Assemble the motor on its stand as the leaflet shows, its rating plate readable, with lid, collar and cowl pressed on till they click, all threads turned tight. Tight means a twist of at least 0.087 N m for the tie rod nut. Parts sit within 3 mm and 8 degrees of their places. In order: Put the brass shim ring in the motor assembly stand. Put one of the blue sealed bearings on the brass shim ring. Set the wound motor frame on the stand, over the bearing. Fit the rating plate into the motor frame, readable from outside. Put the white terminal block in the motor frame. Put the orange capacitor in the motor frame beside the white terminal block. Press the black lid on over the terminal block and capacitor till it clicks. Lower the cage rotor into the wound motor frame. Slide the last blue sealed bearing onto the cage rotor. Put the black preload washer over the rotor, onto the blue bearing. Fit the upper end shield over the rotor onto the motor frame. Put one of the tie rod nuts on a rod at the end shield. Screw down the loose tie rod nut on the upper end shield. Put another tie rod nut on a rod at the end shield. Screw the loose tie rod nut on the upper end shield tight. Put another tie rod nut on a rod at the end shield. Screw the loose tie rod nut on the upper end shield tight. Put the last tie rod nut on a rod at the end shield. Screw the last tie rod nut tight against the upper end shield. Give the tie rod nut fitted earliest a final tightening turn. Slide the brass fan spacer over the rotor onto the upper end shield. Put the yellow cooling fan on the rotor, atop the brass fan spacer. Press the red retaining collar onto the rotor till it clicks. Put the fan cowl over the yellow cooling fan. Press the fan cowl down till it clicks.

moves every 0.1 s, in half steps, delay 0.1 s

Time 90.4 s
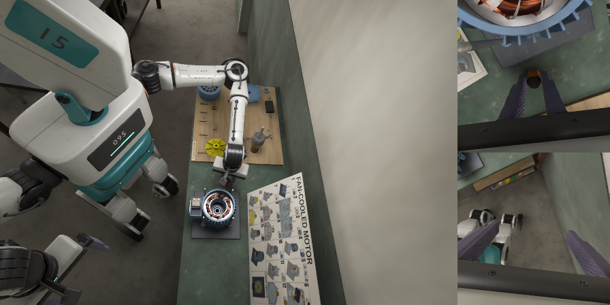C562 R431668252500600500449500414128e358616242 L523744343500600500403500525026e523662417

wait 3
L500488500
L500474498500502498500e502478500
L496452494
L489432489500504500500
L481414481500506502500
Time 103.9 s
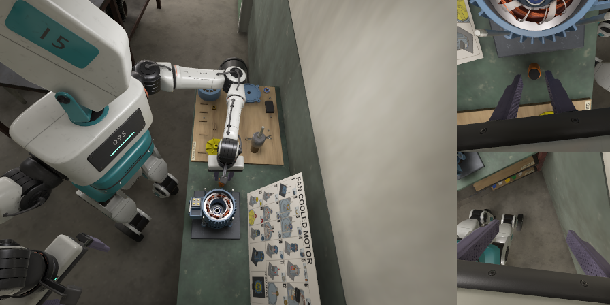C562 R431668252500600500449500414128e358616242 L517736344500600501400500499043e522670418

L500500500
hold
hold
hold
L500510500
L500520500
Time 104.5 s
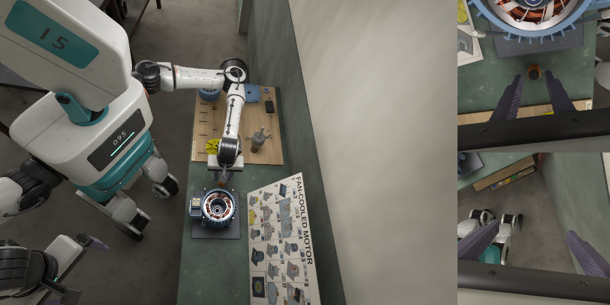C562 R431668252500600500449500414128e358616242 L517736343500600500400500499043e522670418

L500532500
L498540500
L498534500
L500520500
hold
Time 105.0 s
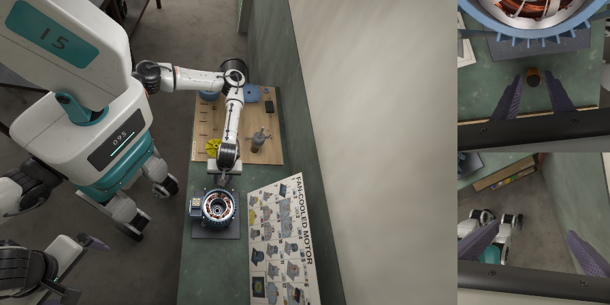C562 R431668252500600500449500414128e358616242 L517745343500600500400500499043e521674418

hold
hold
L500500500500500502477
hold
L500500500500500500500
hold
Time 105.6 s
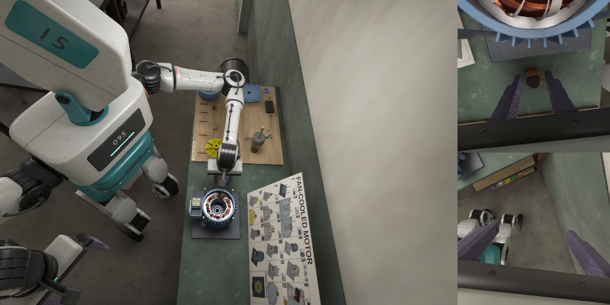C562 R431668252500600500449500414128e358616242 L517746343499600500400499499043e521674418

hold
hold
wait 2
L500490500
L500476500
L500462500
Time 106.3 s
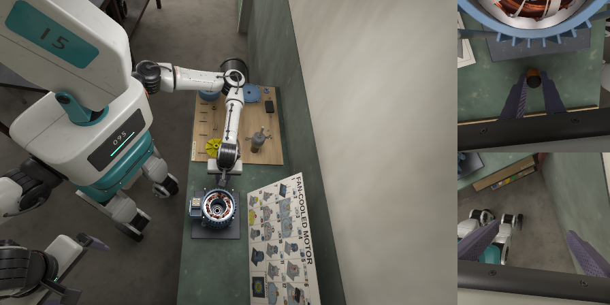C562 R431668252500600500449500414128e358616242 L517744343500600500400500499026e521674418

L500456500
L500460500
L500472500
L500486500
hold
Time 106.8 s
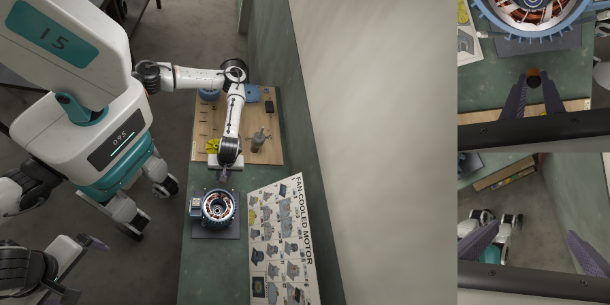C562 R431668252500600500449500414128e358616242 L517734343500600500400500499026e522670418

L500500500
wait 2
L498492498500502500500
L496482494500504500500
L491462485500506500500
L485442479500510500500
L482424473500514500500e507462464
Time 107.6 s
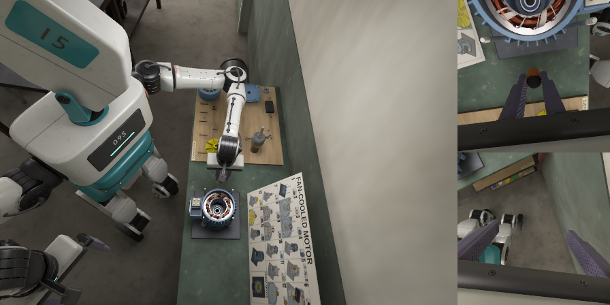C562 R431668252500600500449500414128e358616242 L516730342500600500400500502026e522668416

L480414468500518500500e507456460
Re500504502 L477412464500520500500e505454452
L471414460500522500500e501446452
L469422452500524500500e496432446
L464438445500528500500e490430443
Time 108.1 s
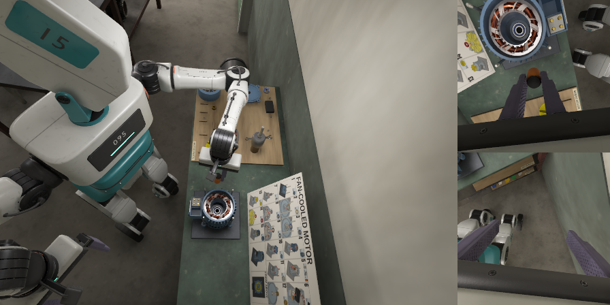C562 R431668252500600500449500414128e358616242 L510707332500600500402500519026e524655405

L460458439500532500500e487448437
L459476435500534500500e485474429
L457492435498534500500e485492431
L456504437498532500500e483500433
L464520443498528502500e484508443
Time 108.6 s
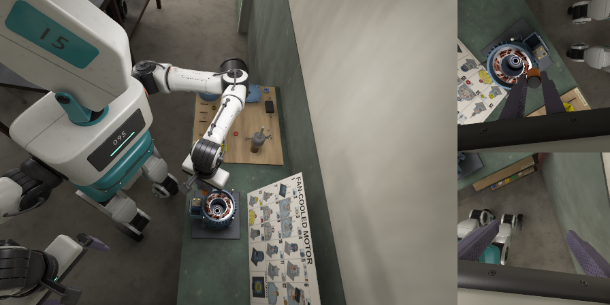C562 R431668252500600500449500414128e358616242 L499696316500600501412500548026e520644386

L471534454498524502500
L480542470498516500500
L489544483500508500500
L496536494500504500500
L500524498
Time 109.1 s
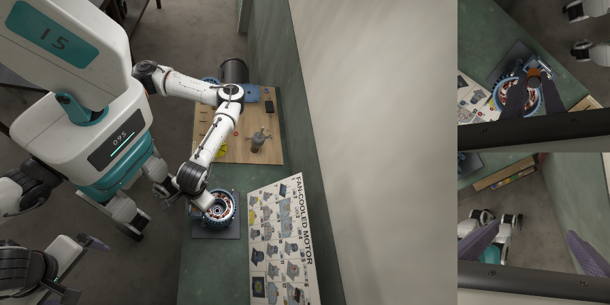C562 R430668252500600500449500414128e358616242 L492706305500600500423499564026e517648375

hold
L500502502
hold
hold
L500506500
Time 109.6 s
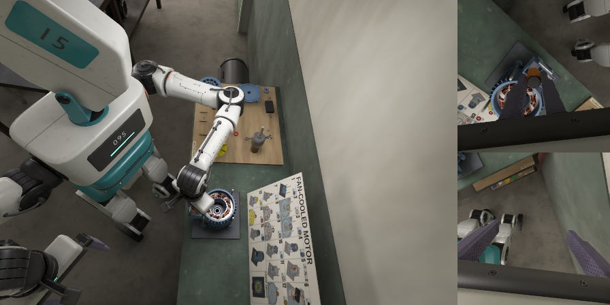C562 R431668252500600500449500414128e358616242 L491709305500600500424500565026e517650375

L500514500502500500500
L500522500
L500526500
L500528502
L500530500
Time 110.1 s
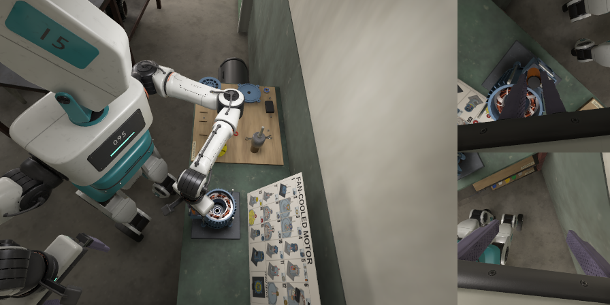C562 R431668252500600500449500414128e358616242 L491714305500600501424499565026e517653374

L500538500
L500542500
L502530500500500498500
L502516500
L500506500500500500500
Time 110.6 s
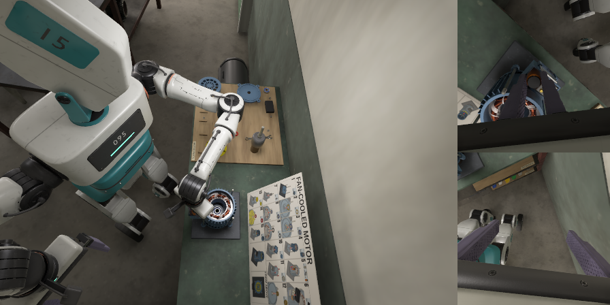C562 R431668252500600500449500414128e358616242 L492723305500600501424499565026e518658375

hold
L500500500
hold
L500500500500500500510
L500500500500500500506
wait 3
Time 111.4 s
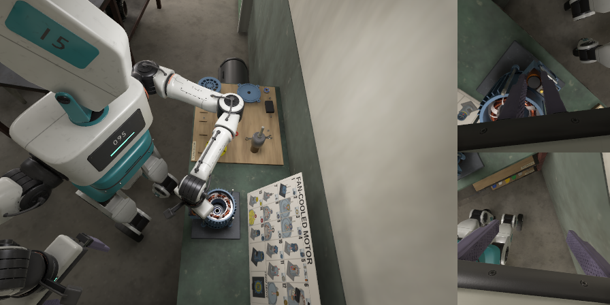C562 R431668252500600500449500414128e358616242 L492723305500600501424499565036e518658374

hold
hold
hold
L500488500
L500472500e500480502
L500450500e498466500
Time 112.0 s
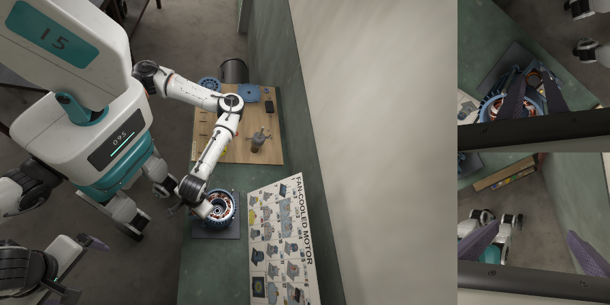C562 R431668252500600500449500414128e358616242 L492723305500600501424499565032e518658374

L500430502
L501424512500494500500
L508432529500488500500
L514456551500482500500
L519482570502474500500
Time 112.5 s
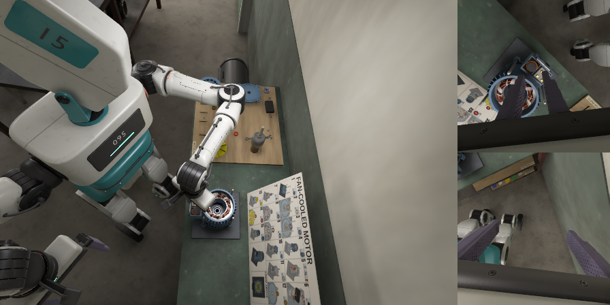C562 R430668252500600500449500414128e358616242 L492705308500600501421500561032e518648377

L526502584502466500500
L529514592500464500540e519506598
L531520595500464502540e513508603
L533522595502462502540
L533524593502462500540
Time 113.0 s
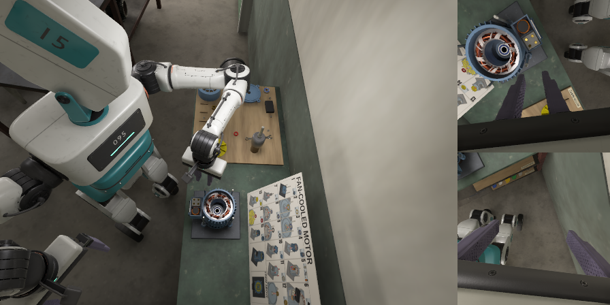C562 R431668252500600500449500414128e358616242 L500705331500600500406500534032e523649401

L536524591502464500540
L538524591502464500524
L538522589500462500500
L540522587500462500500
L542524587502464500500
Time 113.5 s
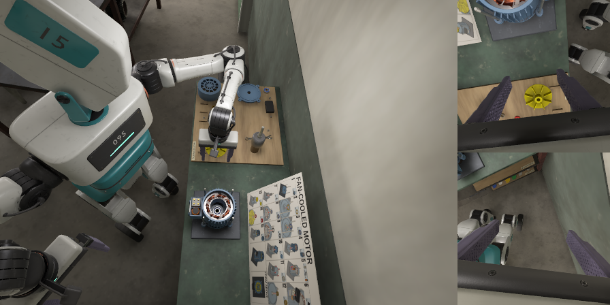C562 R431668252500600500449500414128e358616242 L510712357499600500400499498086e519654431

L544524587502464500500
L544524587502462500500
L546522586502462500500
L548522584502464498500
L550524582500464498500
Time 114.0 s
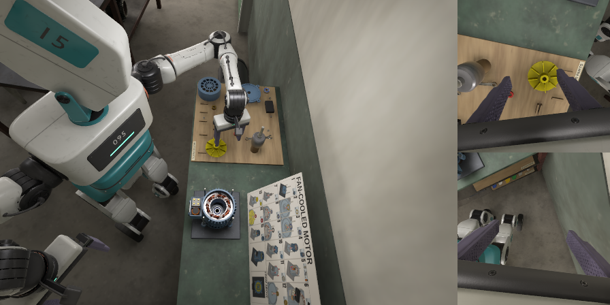C562 R431668252500600500449500414128e358616242 L522718381499600500407499462086e506658454

L550524582500462500500
L552522582502462500500
L554522580502462498500
L554524580500462498500
L556524578500464498500
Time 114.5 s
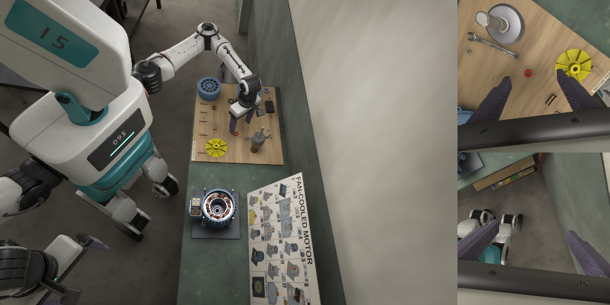C562 R431668252500600500449500414128e358616242 L535724402499600500425499434086e494659465

L558524578502464500500
L561522577500462500500
L561522577500462498500
L563522575502464498500
L565524573502464498500
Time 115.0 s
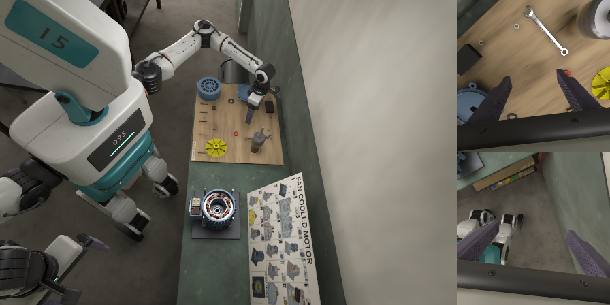C562 R431668252500600500449500414128e358616242 L553731426499600499456499410086e491660468

L567524571500462498500
L567524571500462498500
Re502500500 L567522569502464498500e536502469
L562520561502468498500
L555514548502474498500
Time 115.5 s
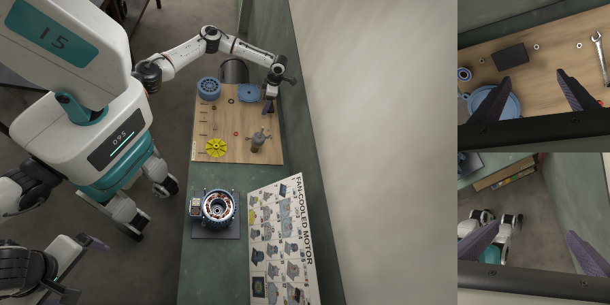C562 R430668252500600500449500414128e358616242 L571738446499600499491499400086e498661462

L536512531502484498500
L521506516502490498500
L510502507
hold
hold
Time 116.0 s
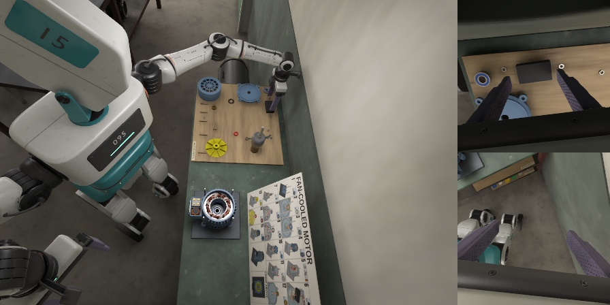C562 R431668252500600500449500414128e358616242 L579741455499600500506500400086e505663455

hold
L500508500
L502518498
L502530498
L500536498
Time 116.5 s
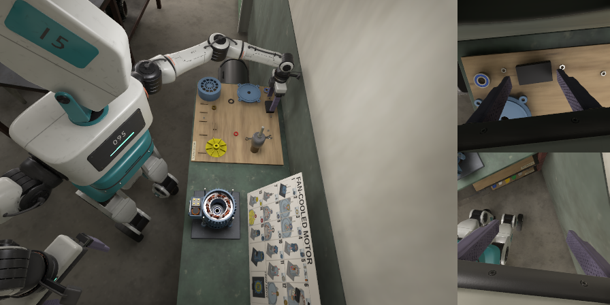C562 R430668252500600500449500414128e358616242 L579743455500600500506500400086e505663454

L500530498
L500520500
hold
hold
hold
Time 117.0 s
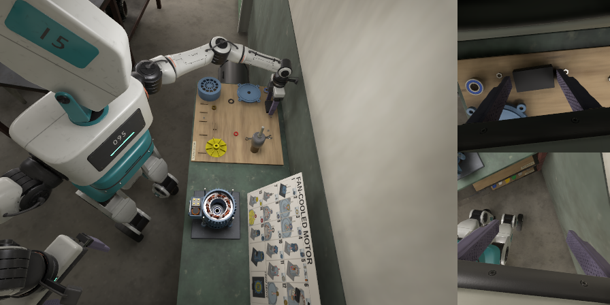C562 R431668252500600500449500414128e358616242 L579750454500600500506500400086e506666453

L500500500500500500477
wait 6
L500500500500500500492
hold
hold
L498486498
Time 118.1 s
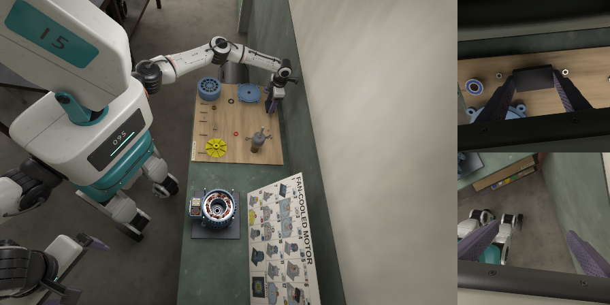C562 R431668252500600500449500414128e358616242 L579750454500600500506500400071e506666453

L494470494500504500500
L479456480500516500500
L461448463498530500500
L438448441498544500500
L423454424500556502500
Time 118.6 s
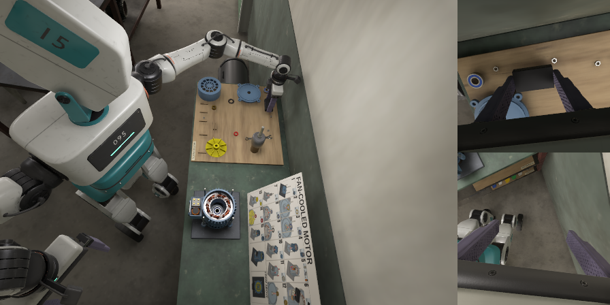C562 R431668252500600500449500414128e358616242 L575741450500600500494500400071e501662459

L414462410500566502500
L411466401498570502500
L409466399498572502500
L411466397500572504500
L415466394500574504500
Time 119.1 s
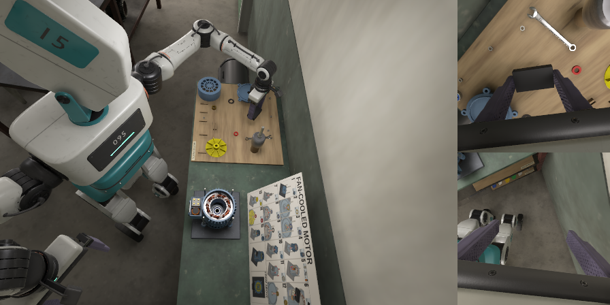C562 R430668252500600500449500414128e358616242 L552729425502600500437501422071e490659469

L418466390500574504500
L420466388500574502500
Re502500500 L424466386498574502500e551492460
L428466382498574502500
L430464381500574502500
